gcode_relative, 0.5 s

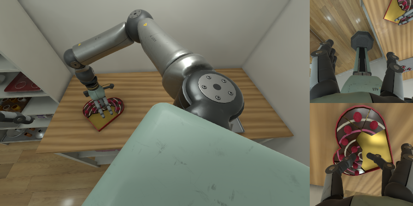R 567 -271 877, -1 -1 -100, -84 54 0, 25, tips 0 -22 145, 23 94 135, 0 21 146, -23 96 135. L 408 49 1225, 0 0 -100, 0 -100 0, 126, tips 0 76 145, 23 -74 147, 0 -74 147, -23 -74 147. Base. Head -60 54. Camera 92 -63 1464, 29 -50 -81, -87 -50 0

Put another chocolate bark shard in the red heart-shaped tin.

T1 G91 G1 X-127.9 Y-67.3 Z1.1 A0.0 B0.4 C2.2 S27.8
T1 M100 (index) 0.0 5.9 -5.4
T1 M100 (ring) 0.0 3.2 -1.9
T2 G91 G1 X-0.6 Y-0.7 Z0.2
